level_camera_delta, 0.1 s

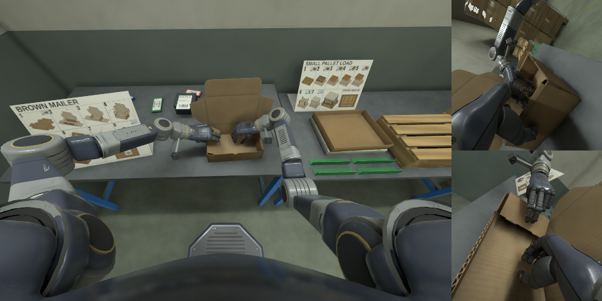R 69 626 460, -20 98 4, -96 -20 18, 20, tips 16 30 125, 21 64 126, 4 65 125, -13 66 121, -28 68 109. L -71 587 438, 28 87 40, -96 29 4, 45, tips 14 -17 124, 23 -78 125, 6 -77 125, -10 -41 63, -21 -39 57. Base. Head 0 57. Camera 648, 0 84 54, 100 0 0

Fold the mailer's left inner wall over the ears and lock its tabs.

R500515499499499501512t494488501i500500500m500500500r500500500l500500500 L499510498500496510491t502493500i500504500m500503500r500500500l500500500 B500500500
